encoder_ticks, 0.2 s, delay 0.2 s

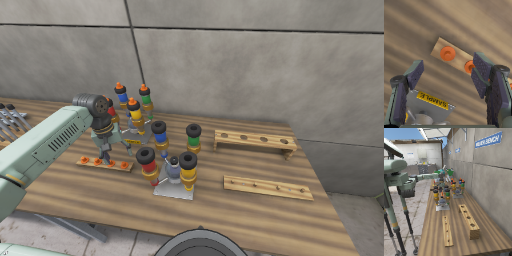R joints -98 98 86 102 81 92 146, 570 364 98, 0 -1 -100, -50 87 0, 76. Torso joints 614. Base. Head 8 42. Camera 239 12 590, 74 10 -67, 14 -99 0
931,3163,3026,3209,2969,3100,3708,76,614,0,0,2048,2139,2525

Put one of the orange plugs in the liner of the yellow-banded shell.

931,3142,3051,3215,2997,3075,3705,76,614,0,0,2048,2138,2525
